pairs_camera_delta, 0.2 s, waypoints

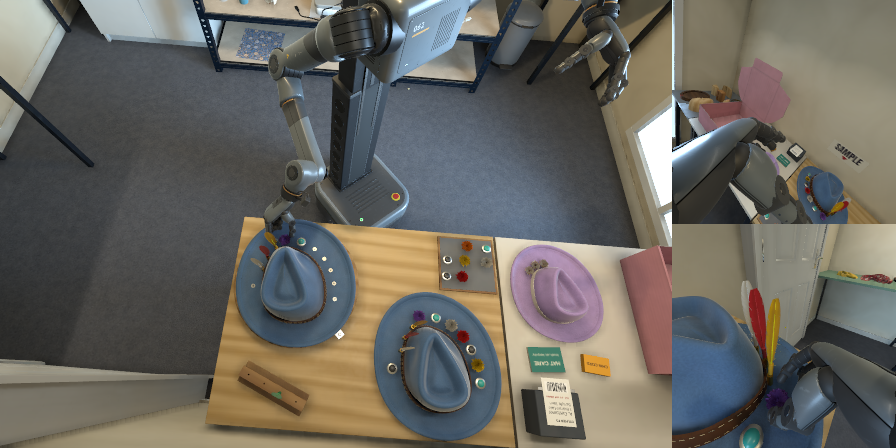R -168 36 1127, 17 77 62, -97 24 -3, 20, tips 17 22 124, 26 72 125, 6 44 75, -13 40 67. L 542 -308 773, -57 80 20, -78 -60 17, 96, tips 17 13 122, 29 -106 123, 6 -107 125, -18 -107 121. Base. Camera 1963, 4 -39 -92

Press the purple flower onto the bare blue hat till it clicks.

R: position x=+0 y=+2 z=+1 rotation rx=+0.5 ry=+2.5 rz=+1.9 grip=-17 thumb thumb_x=+0 thumb_y=+12 thumb_z=+0 index index_x=-1 index_y=-12 index_z=+0 middle middle_x=+0 middle_y=+0 middle_z=-1 ring ring_x=+0 ring_y=+0 ring_z=+0 | L: position x=+0 y=+0 z=+0 | base forward=+0 left=+0 turn_left=+0.0
